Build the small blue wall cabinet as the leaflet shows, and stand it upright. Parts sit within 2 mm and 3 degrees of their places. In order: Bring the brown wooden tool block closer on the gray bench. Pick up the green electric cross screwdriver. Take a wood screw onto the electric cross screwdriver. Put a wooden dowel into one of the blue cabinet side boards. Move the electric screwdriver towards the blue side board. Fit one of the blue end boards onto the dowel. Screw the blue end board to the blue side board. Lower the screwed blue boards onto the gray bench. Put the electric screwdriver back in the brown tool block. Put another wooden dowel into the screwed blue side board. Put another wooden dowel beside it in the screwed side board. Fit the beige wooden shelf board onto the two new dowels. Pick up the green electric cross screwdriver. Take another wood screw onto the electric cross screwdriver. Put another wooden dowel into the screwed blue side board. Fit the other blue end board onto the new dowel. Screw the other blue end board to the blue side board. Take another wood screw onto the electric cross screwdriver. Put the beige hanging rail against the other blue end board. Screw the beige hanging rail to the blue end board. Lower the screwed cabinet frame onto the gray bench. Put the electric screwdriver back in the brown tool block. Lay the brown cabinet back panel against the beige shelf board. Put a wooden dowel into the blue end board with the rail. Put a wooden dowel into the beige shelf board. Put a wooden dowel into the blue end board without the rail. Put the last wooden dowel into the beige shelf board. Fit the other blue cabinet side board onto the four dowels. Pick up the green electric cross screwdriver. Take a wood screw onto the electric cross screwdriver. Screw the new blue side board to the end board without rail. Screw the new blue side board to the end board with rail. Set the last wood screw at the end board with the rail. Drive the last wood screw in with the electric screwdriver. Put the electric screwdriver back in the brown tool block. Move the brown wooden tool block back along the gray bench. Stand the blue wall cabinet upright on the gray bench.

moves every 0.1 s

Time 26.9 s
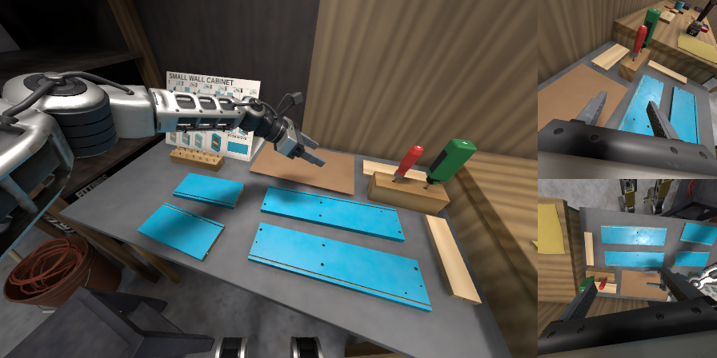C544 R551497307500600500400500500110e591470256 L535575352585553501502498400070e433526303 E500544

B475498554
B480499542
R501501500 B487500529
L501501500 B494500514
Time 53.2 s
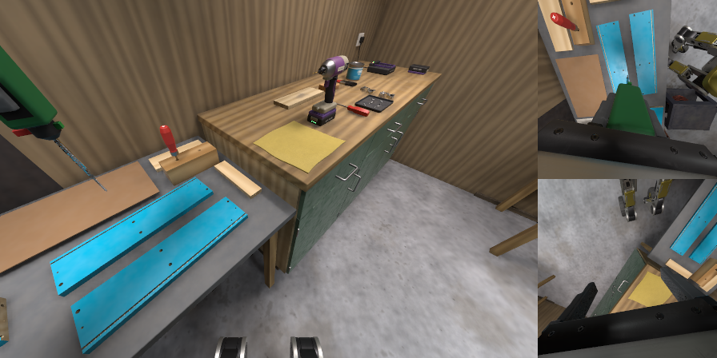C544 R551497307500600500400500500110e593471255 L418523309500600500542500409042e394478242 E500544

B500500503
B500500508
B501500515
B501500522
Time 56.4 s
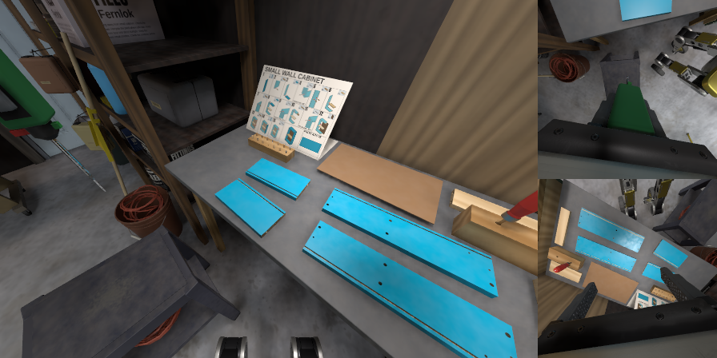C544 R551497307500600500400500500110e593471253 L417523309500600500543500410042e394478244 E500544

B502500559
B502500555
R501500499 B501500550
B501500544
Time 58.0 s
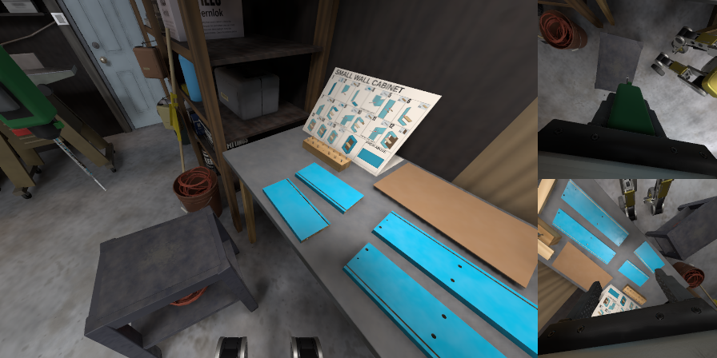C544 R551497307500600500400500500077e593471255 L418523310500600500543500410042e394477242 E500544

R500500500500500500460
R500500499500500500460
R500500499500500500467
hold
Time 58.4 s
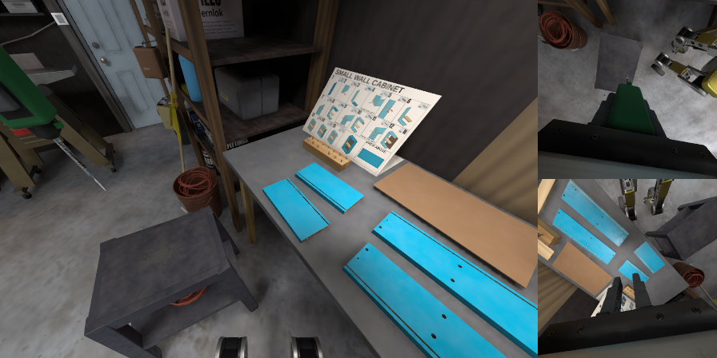C544 R551497307500600500400500500019e593471255 L418523310500600500543500410042e394477242 E500544

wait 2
R500500501
R500501503500502500500
R499503508500505501500
R498506514501509502500
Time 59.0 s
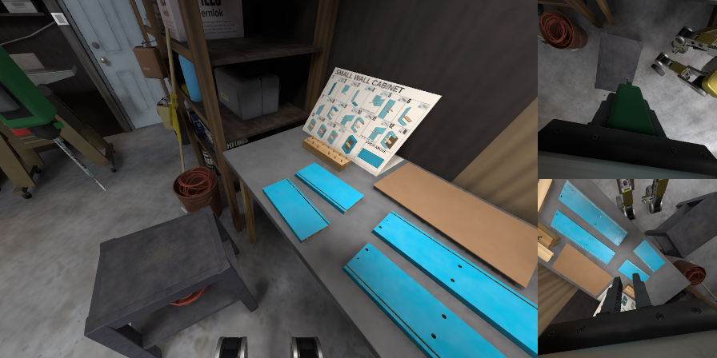C544 R551498309499600500400499505019e592471256 L418523310500600500543500410042e394477242 E500544

R497508520501514503500e499504512
R496511526501519504500e498506516
R496515532501523505500e497508519
R496519537501527506500e496509522
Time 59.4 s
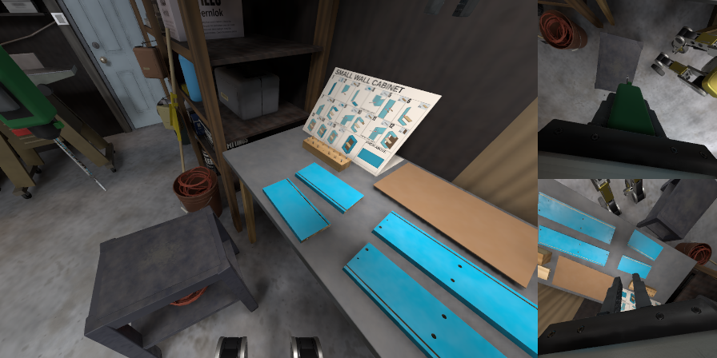C544 R549503321493600503406493534019e591473263 L418523310500600500543500410042e394477242 E500544

R496522542501530506500e496511524
R497527546501533506500e495513526
R497532548500536507500e495516528
R499536550500539507500e494520529
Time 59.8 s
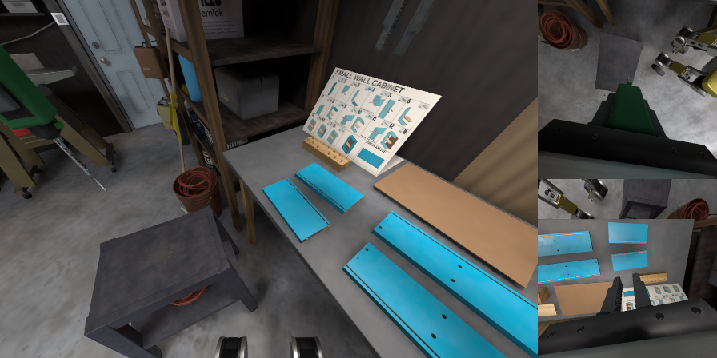C544 R548516341486599507436485575019e589479274 L418523310500600500543500410042e394477242 E500544

R501540552499541507500e494523528
R503545552499542508500e494525529
R505549550499543508500e495527527
R507552547499543507500e494529526
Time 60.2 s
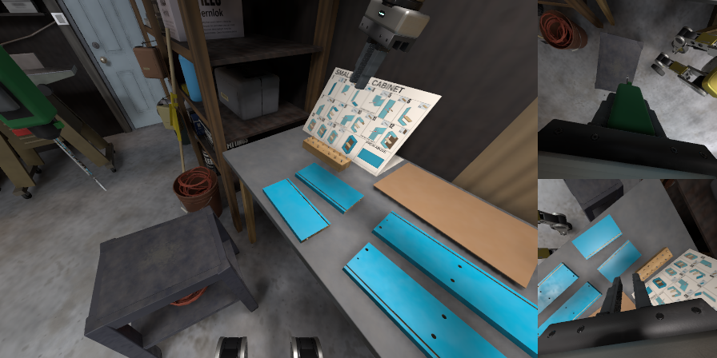C544 R549536363482597515494484599019e586489287 L418523310500600500543500410042e394477242 E500544

R508555545499543507500e493531524
R510557541499542507500e493533522
R512558536500541507500e495533519
R513556531500539507500e495532516
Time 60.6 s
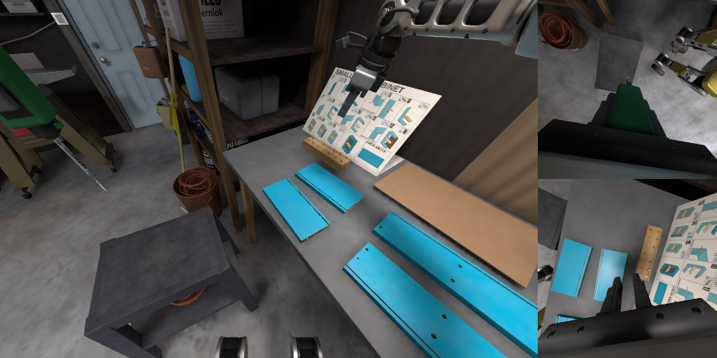C544 R553560379484596523554489584019e582503296 L418523309500600500543500410042e394477242 E500544

R513555527500536506500e495534513
R513553522500534505500
R513549518501531505500
R513544514502527505500
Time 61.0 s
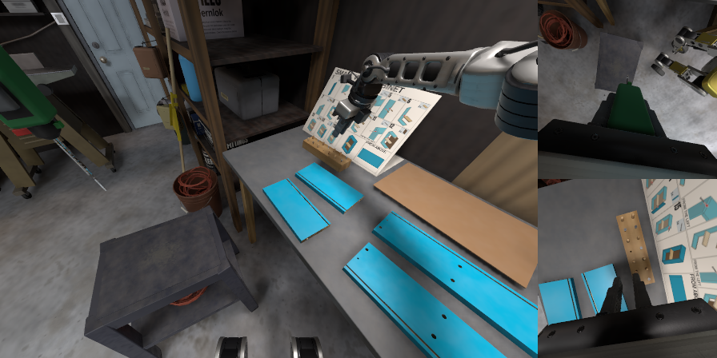C544 R559582388489595529587495549019e579517302 L418523310500600500543500410042e394477242 E500544

R511539510501523504500
R509534507501520504500
R508527505501516503500
R507520503501512502500e501515501
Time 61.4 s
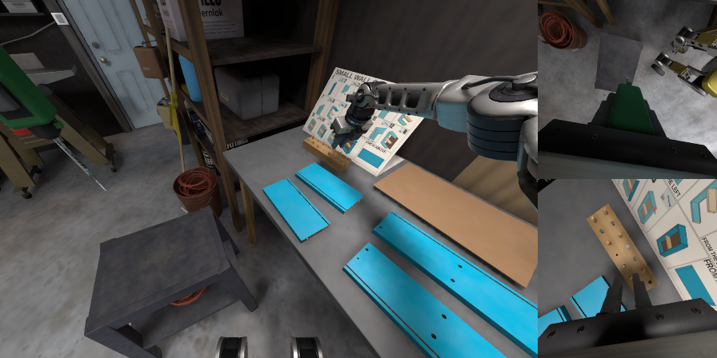C544 R562594391492594532597499525019e577526304 L418523310500600500543500410042e394477242 E500544

R504513502501508501500
R502507501
R501502500500501500500
hold
hold
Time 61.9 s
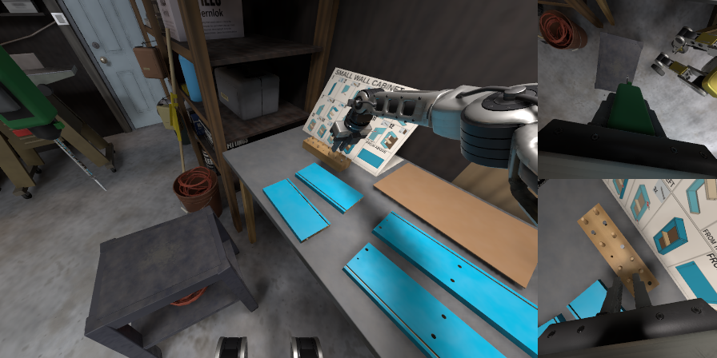C544 R563598391494594533598500518019e577529304 L418523310500600500543500410042e394477242 E500544

hold
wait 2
R500507500
R500515500
R500519500
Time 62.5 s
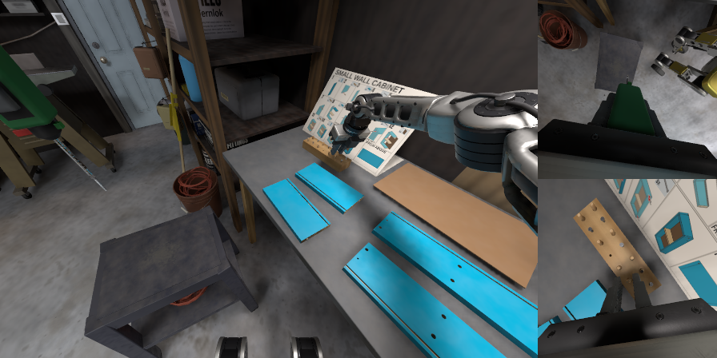C544 R563603391494594533598500518019e577531304 L418523310500600500543500410042e394477242 E500544

R500516501
R500510500
hold
hold
hold
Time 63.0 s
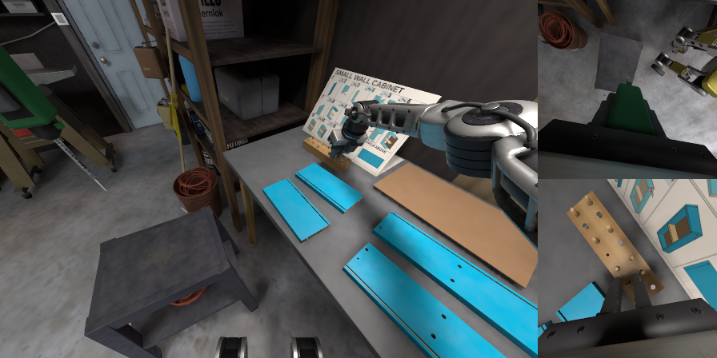C544 R563606392494594533598500518019e576534304 L418523310500600500543500410042e394477242 E500544

R500500500500500500481
hold
hold
hold
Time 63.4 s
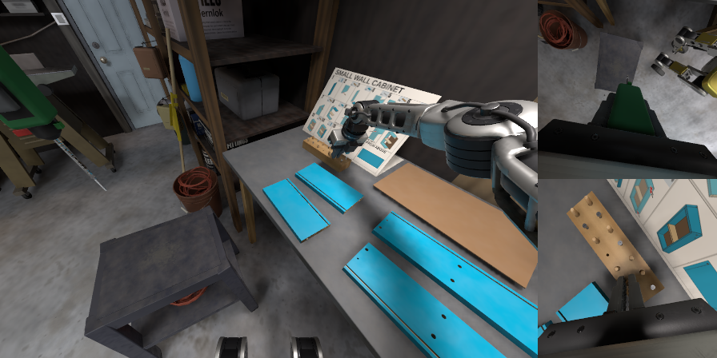C544 R564606392494594533598500518006e576534304 L418523310500600500543500410042e394477242 E500544

hold
hold
R500499500
R500493500
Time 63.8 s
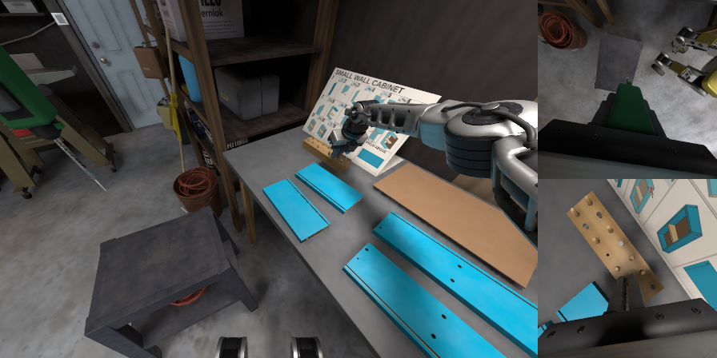C544 R563606392494594533598500518006e576534304 L418523310500600500543500410042e394477242 E500544

R500486500
R501478498500499500500
R500473494500496500500
R499477482500487500500
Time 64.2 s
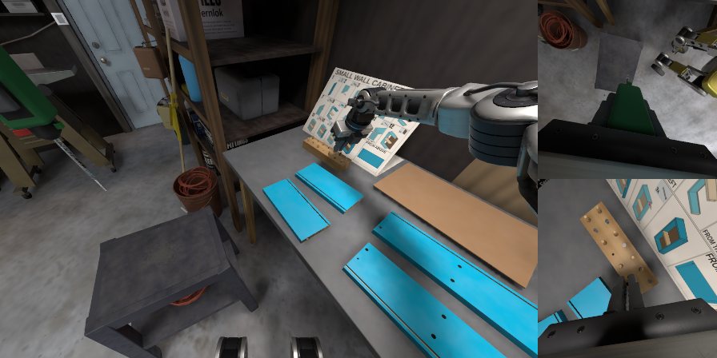C544 R563596390493594533597500523006e579528303 L418523310500600500543500410042e394477242 E500544

R498486468500478500500
R497493456500471501500
R496497447499468501500
R496500442499466500500e541492469
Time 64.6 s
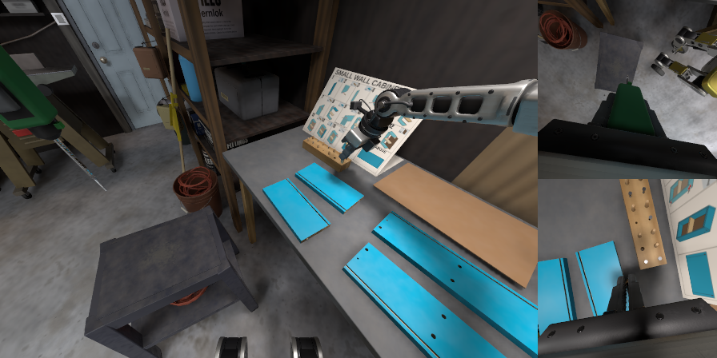C544 R562593370479594527579500561006e597520293 L418523310500600500543500410042e394477242 E500544

R497502439500466500500e537494468
R497504437499466500500
R497505435499466500500
R498507435499466501500
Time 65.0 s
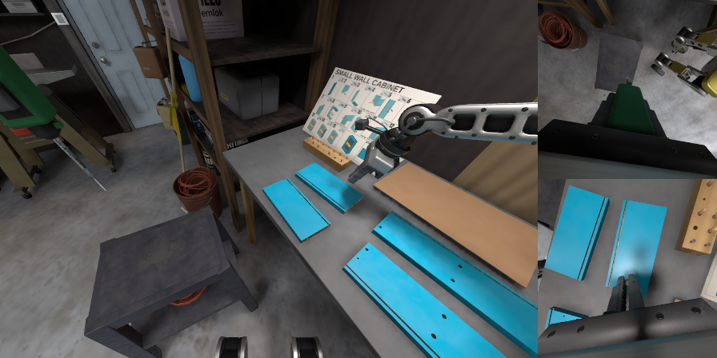C544 R561595343469594515541499591006e612519279 L418523310500600500543500410042e394477242 E500544

R498509435499466501500
R498511437499466500500
R499512439499466500500
R500514442499466500500
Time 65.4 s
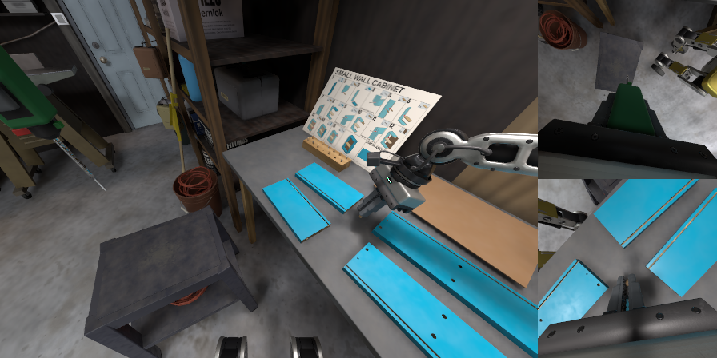C544 R560598320466594500498499600006e622523266 L418523310500600500543500410042e394477242 E500544

R500514446499467500500
R500512458499473500500
R500509471499481500500
R500505486500490500500
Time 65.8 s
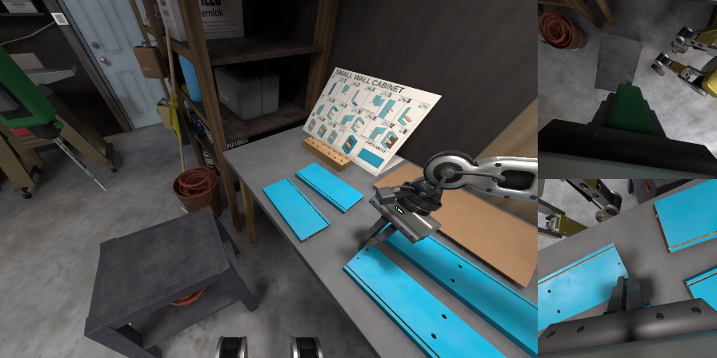C544 R560603302469594486460500592006e625527261 L418523310500600500543500410042e394477242 E500544

hold
hold
R501500500
hold
hold
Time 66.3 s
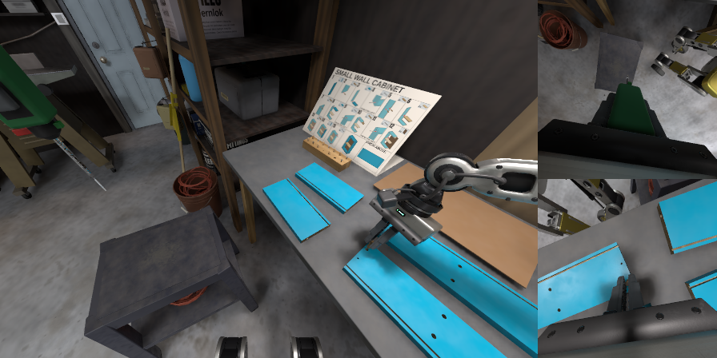C544 R561604301469594486457500591006e625527260 L418523310500600500543500410042e394477242 E500544

hold
R500502500
R501505500
R502507500
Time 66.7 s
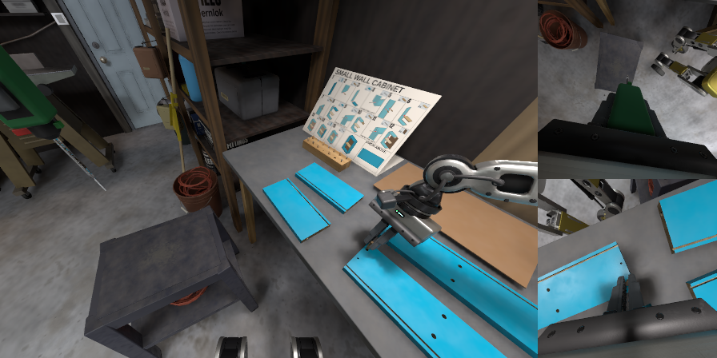C544 R561605301469594486458500591006e625527260 L418523310500600500543500410042e394477242 E500544

R502507500
R501507500
R500506500
R500505500e499505502
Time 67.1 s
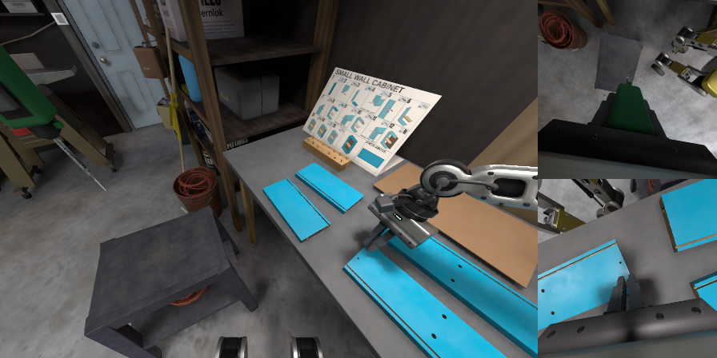C544 R561608301469594486457500590006e625528261 L418523310500600500543500410042e394477242 E500544

Re500506500
hold
R500502500
hold
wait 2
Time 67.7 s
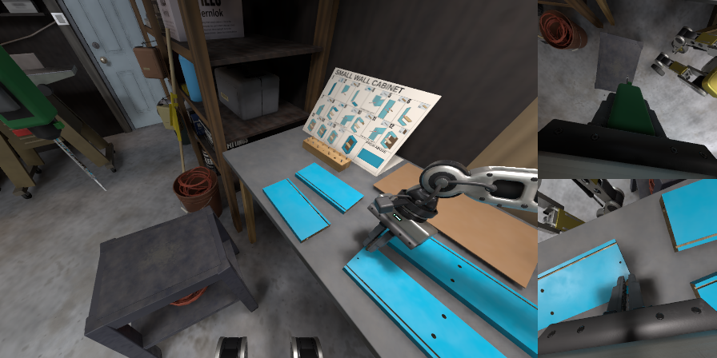C544 R561608301469594486457500591006e625530261 L418523310500600500543500410042e394477242 E500544

R500506500
R500509500
R500512500
R500513500
